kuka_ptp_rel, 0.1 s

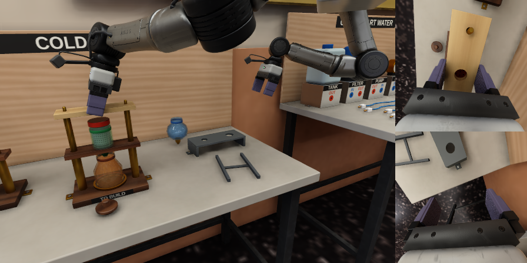R joints -27 -6 -21 133 -5 -91 155, 253 -77 215, 26 22 -94, 62 -79 -1, 94. L joints 36 47 -40 77 37 -79 -112, 578 478 247, 22 27 -94, 77 -63 0, 58. Torso joints 508. Camera 68 888 386, 43 -84 -34, -90 -44 -3

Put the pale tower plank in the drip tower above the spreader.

L: PTP_REL {A1 0.03, A2 0.02, A3 0.00, A4 0.02, A5 0.04, A6 -0.06, A7 -0.02}
L: GRIP(71.8)
